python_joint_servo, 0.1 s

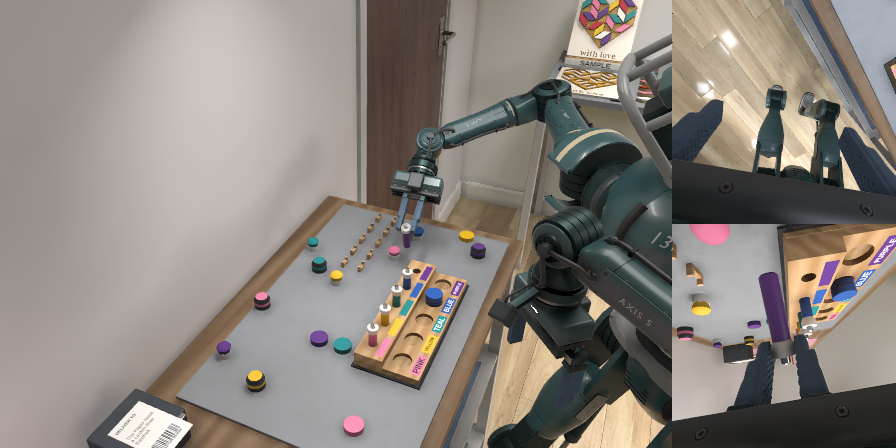R joints 83 114 -97 113 -38 52 -81, 335 -416 133, 50 63 -59, -80 60 -3, 21. L joints 116 43 -88 111 116 -101 71, 376 153 287, 0 0 -100, 0 -100 0, 110. Torso joints 385. Base. Camera 780 639 913, -22 -80 -56, -96 28 -3
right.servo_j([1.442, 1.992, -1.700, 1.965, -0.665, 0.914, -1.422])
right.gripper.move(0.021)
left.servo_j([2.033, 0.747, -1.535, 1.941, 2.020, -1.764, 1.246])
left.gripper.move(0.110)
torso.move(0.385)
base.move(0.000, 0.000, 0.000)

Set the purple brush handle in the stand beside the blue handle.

right.servo_j([1.494, 1.953, -1.768, 1.925, -0.549, 0.999, -1.571])
right.gripper.move(0.000)
